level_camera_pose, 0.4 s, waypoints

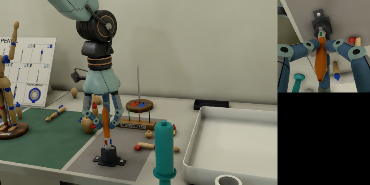R -103 326 702, 0 100 0, 88 0 47, 14, tips 0 -16 147, 9 5 147, -15 11 147. Base. Camera 1202, -1 33 94, 100 4 0
R474581425500600500588500547014t500500500i500500500m500500500 B500500500

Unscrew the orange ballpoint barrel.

R474581425500600500588500547000t500520489i474485481m525484483
